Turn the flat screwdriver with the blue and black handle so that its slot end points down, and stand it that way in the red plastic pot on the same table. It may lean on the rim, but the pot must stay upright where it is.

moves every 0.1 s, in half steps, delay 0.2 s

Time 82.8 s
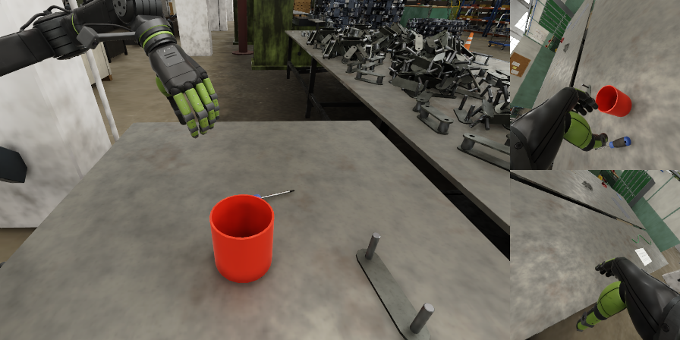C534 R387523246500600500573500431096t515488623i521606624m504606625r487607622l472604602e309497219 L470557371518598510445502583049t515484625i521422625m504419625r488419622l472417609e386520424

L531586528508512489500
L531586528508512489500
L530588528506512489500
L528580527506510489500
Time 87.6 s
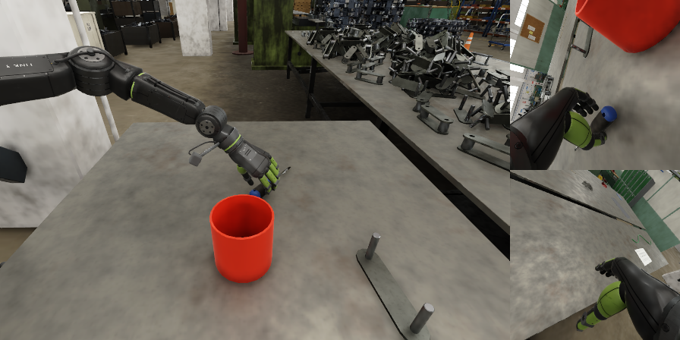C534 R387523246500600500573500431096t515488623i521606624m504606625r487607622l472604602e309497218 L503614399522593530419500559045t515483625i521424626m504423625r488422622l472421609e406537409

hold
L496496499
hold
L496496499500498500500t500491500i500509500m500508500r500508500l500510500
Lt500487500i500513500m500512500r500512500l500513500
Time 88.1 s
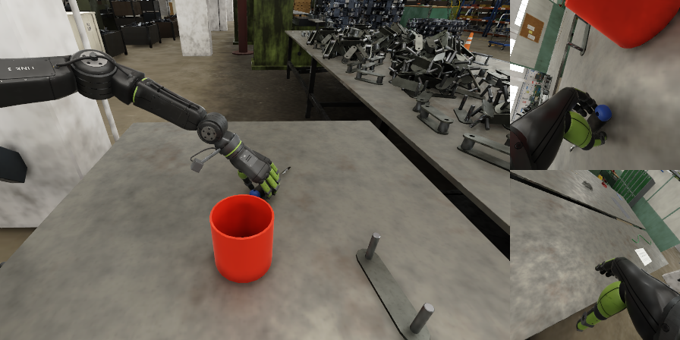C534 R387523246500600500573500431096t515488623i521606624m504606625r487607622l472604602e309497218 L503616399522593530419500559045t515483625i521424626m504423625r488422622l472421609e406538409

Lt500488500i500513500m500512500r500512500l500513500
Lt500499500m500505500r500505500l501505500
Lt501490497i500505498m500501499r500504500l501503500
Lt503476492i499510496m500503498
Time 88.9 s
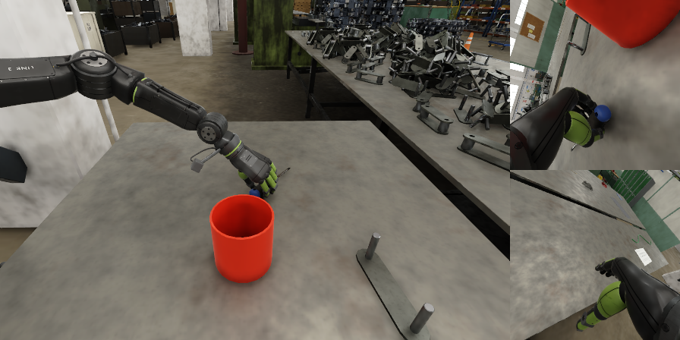C534 R387523246500600500573501431096t515488623i521606624m504606625r487607622l472604602e309497218 L503616399522593530419500558026t515472624i521432626m504431625r487434622l473436609e406538409

L497452495498502500500
L493432493496500501500m501510497r500504499
L492416488491500504500
L491406480486500508500
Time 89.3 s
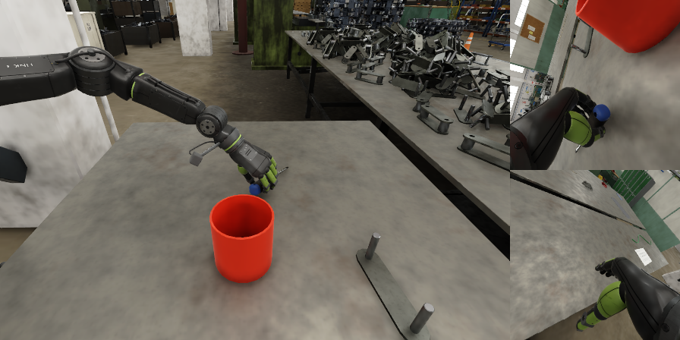C534 R387523246500600500573501431096t515488623i521606624m504606625r487607622l472604602e309497218 L503608399522593529419500559025t517473624i520433626m504432625r488437621l473437609e404535411

L489402474482500511500
L485402469479498513500t500468487
L485404461475498514500
L482406456473500515500
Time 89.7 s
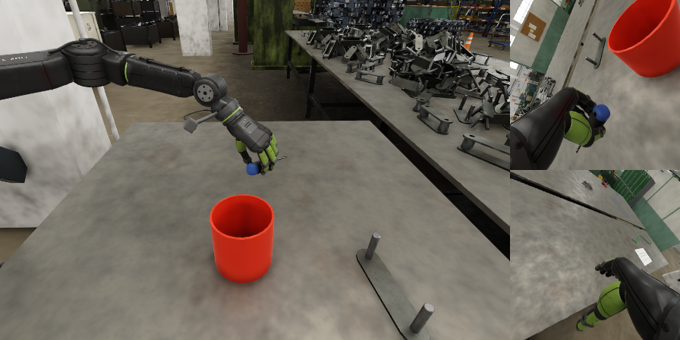C534 R387523246500600500573501431096t515488623i521606624m504606625r487607622l472604602e309497218 L500588393514598517419502558025t516473624i520433626m504432625r487437621l473437609e402532414

L481412450473500515500
L479418447471498515500
L478420443469498517500
L476424441468500519500
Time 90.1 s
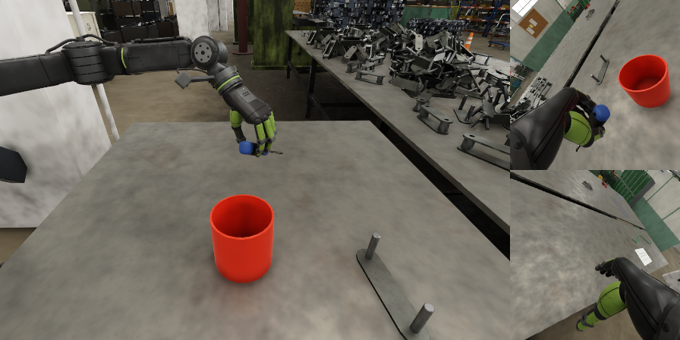C534 R387523246500600500573501431096t515488623i521606624m504606625r487607622l472604602e309497218 L497570382503600496418505557025t516473624i520433626m504432625r487437621l473437609e403532412

L477430439470500519500
L477436437470498519500t500469488m500511496
L475440436469498517500
L473444434469500517500
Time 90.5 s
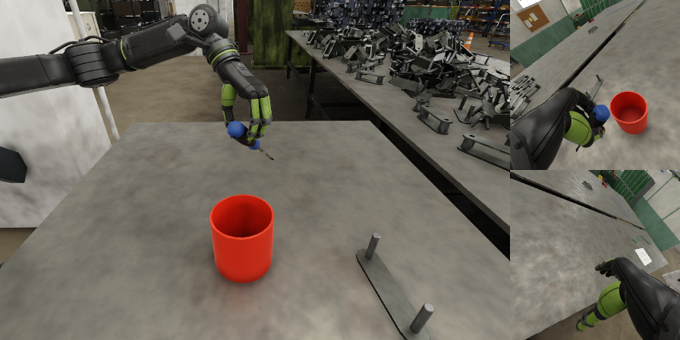C534 R387523246500600500573501431096t515488623i521606624m504606625r487607622l472604602e309497218 L492555368490596474416506555026t515473624i520433626m504432625r487437621l473437609e407533408

L471450434469500517500
L472456428469498517500
L472464428470498519500
L472472432472500517500
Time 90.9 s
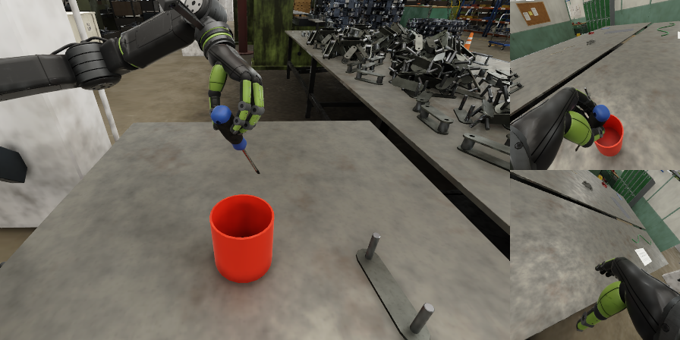C534 R387523246500600500573501431096t515488623i521606624m504606625r487607622l472604602e309497218 L486545352479585452415508552025t515473624i520433626m503432625r487437621l473437609e408533406

L475480436475500514500t500470489i500520494
L477488445480498511500
L481494458484498507500
L488496477
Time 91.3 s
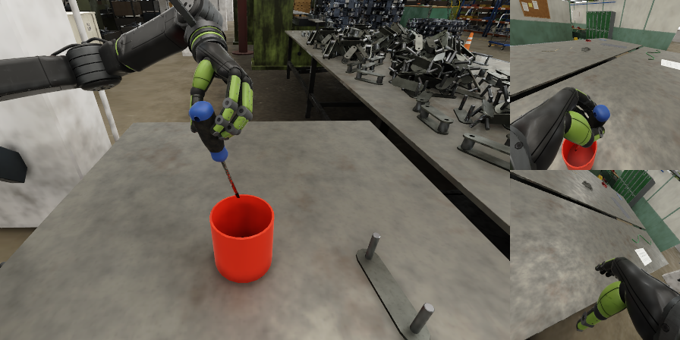C534 R387523246500600500573501431096t515488623i521606624m504606625r487607622l472604602e309497218 L481540338471572437414508550026t515473624i521433626m503432625r487436621l473437609e408533406

Lt500470489i499518494m501510496
L496498499
Lt500471490i499517494
hold
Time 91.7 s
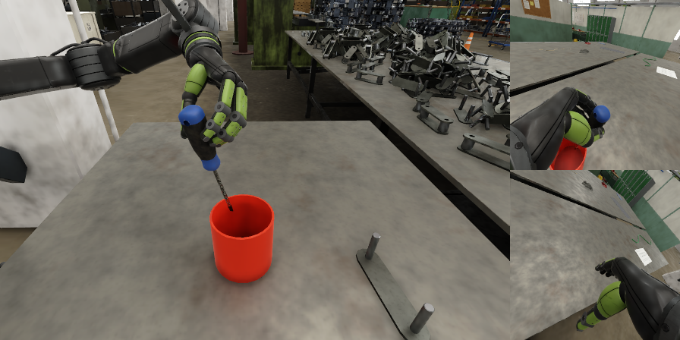C534 R387523246500600500573501431096t515488623i521606624m504606625r487607622l472604602e309497218 L480540335470569435413509549026t514473624i521434626m504432625r487436621l473437609e408534407

hold
L499518506501498496500
L500542510503498494500t502469489
L500560512503498494500
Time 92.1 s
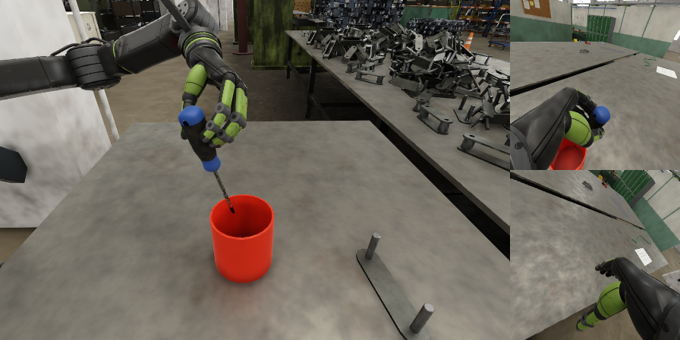C534 R387523246500600500573501431096t515488623i521606624m504606625r487607622l472604602e309497218 L480542335471570435413509549026t513474624i521434625m504432625r487436621l473437609e407533408

L501570508501498496500
L503576505501498496500
L504576503
L504568501
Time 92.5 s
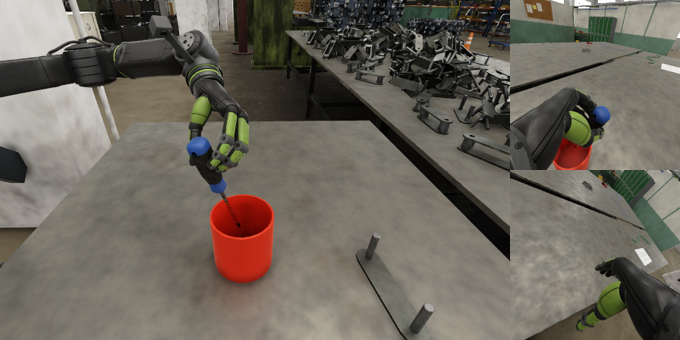C534 R387523246500600500573500431096t515488623i521606624m504606625r487607622l472604602e309497218 L481557337474572435413511548026t513474624i521434625m504432625r487436621l473437609e404533411

L502560500
L502550500
L500542500t503469489
L500532498
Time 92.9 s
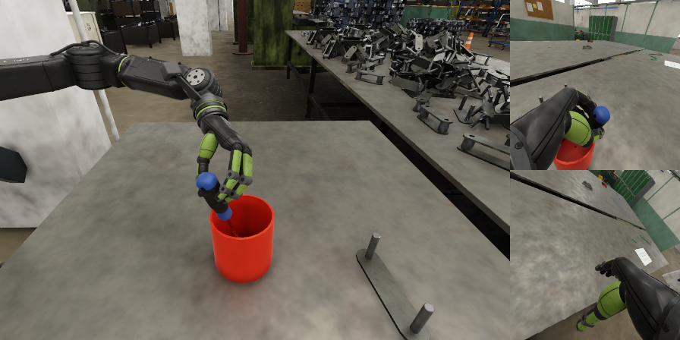C534 R387523246500600500573501431096t515488623i521606624m504606625r487607622l472604602e309497218 L482571337474572435413512548026t513474624i521434625m504432625r487436621l473437609e405534410

L500522498
L498510500
hold
hold
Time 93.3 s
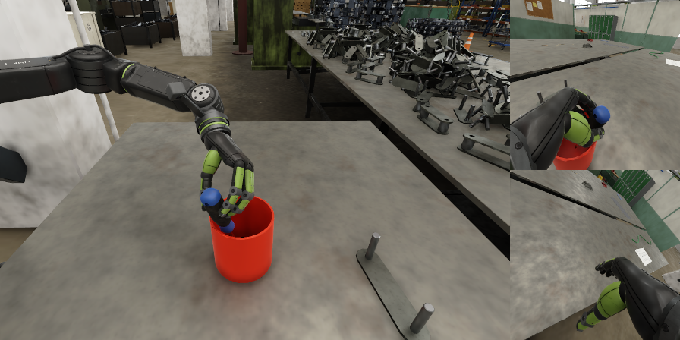C534 R387523246500600500573501431096t515488623i521606624m504606625r487607622l472604602e309497218 L483577337474572435413512548026t514474624i521434625m504432625r487436621l473437609e406535409

Lt501484496i500509498m500505498r500502500
Lt501500500i500500501m500501500r500501500
Lt500502500i500498500m500498500r500498500l500498500
Lt500504500i500496500m500496500r500495500l500495500
Lt500509499i500490499m500490500r500491500l499485500
Lt500517499i500482499m500484500r501485500l499482501
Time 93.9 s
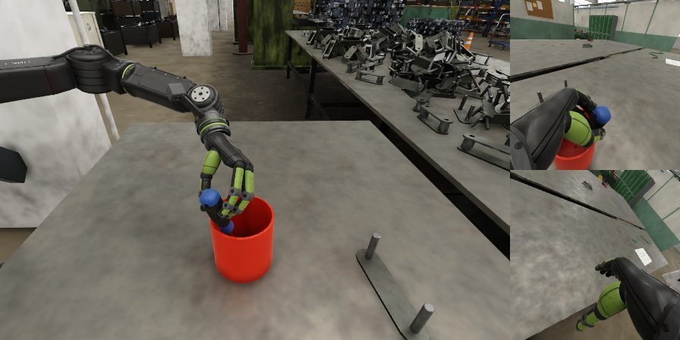C534 R387523246500600500573501431096t515488623i521606624m504606625r487607622l472604602e309497219 L483577337474572435413512548030t514477625i521432626m504431625r487435621l473436609e406535409

Lt501513500i500486500m500488500l501485500
Lt501507500i500493500r500488500
Lt501501500l501496499
Lt500499500
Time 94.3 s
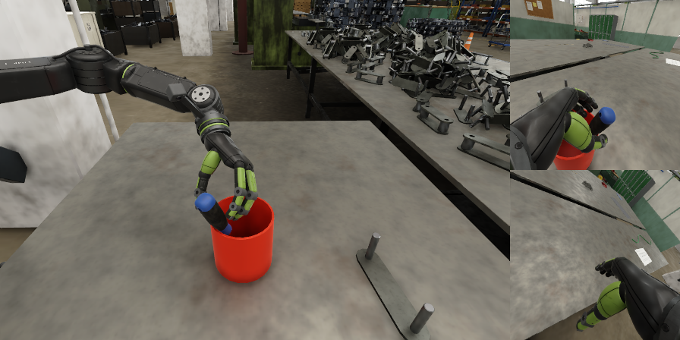C534 R387523246500600500573501431096t515488623i521606624m504606625r487607622l472604602e309497218 L483577337474572435413512548061t515491624i521416625m504416625r488420622l473417610e406535409

L499488508r500499500
L503470519
L504446533
L502428543
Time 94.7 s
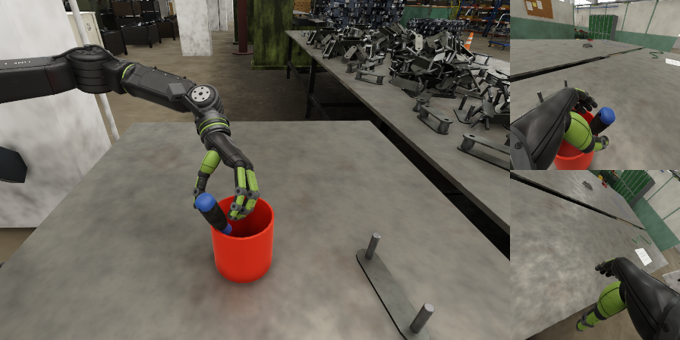C534 R387523246500600500573501431096t515488623i521606624m504606625r487607622l472604602e309497218 L483576338474572435413512548061t515491624i521416625m504415625r487415622l473414609e406535409

L500414547
L495408548
L492412545
L489418539
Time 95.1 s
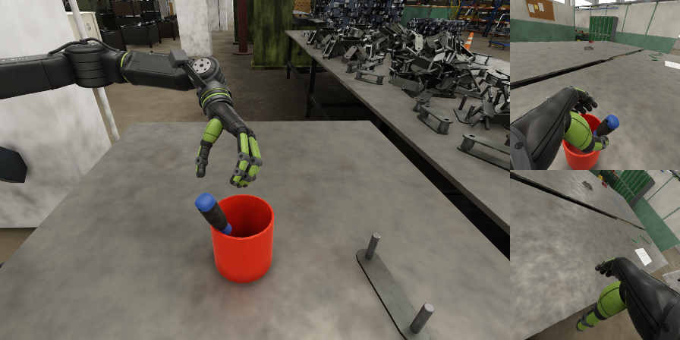C534 R387523246500600500573501431096t515488623i521606624m504606625r487607622l472604602e309497218 L484560347475572435413512548060t515491624i521416625m504415625r487415622l473414609e403532412

L486428532
L487438528
L491456519
L493478507
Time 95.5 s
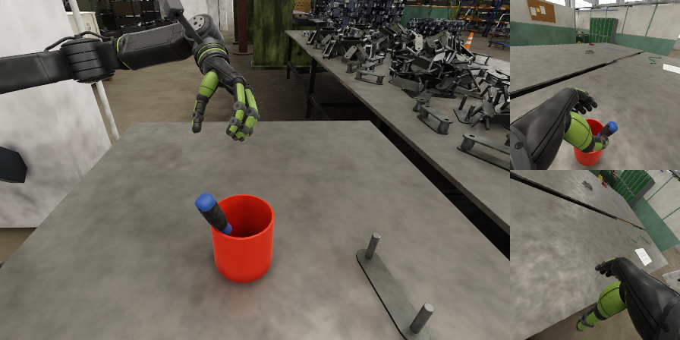C534 R387523246500600500573501431096t515488623i521606624m504606625r487607622l472604602e309497218 L482544355474572435413512547060t515491624i521416625m504415625r487415622l473414609e402531413

hold
hold
hold
hold
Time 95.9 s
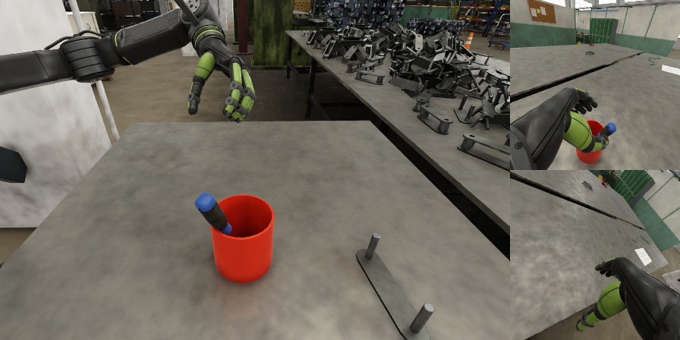C534 R387523246500600500573501431096t515488623i521606624m504606625r487607622l472604602e309497218 L481540357474572435413512548060t515491624i521416625m504415625r487415622l473414609e402531413

hold
hold
hold
hold
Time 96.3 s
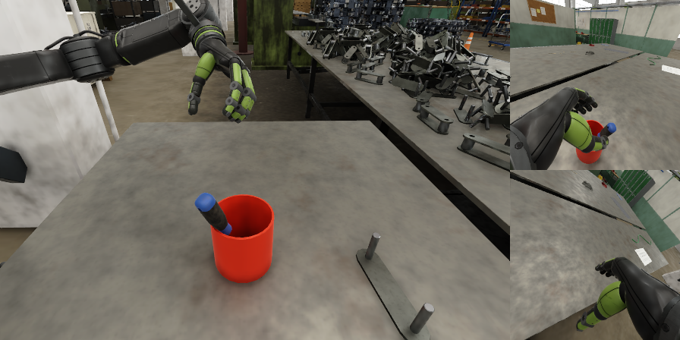C534 R387523246500600500573501431096t515488623i521606624m504606625r487607622l472604602e309497218 L481540357474572435413512548060t515491624i521416625m504415625r487415622l473414609e402531413

hold
hold
hold
hold
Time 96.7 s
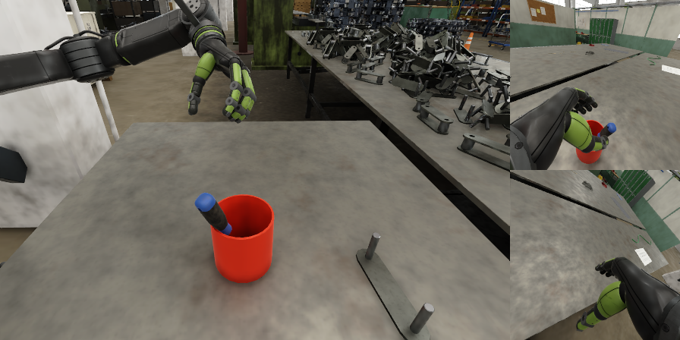C534 R387523246500600500573501431096t515488623i521606624m504606625r487607622l472604602e309497218 L481540357474572435413512548060t515491624i521416625m504415625r487415622l473414609e402531413

done
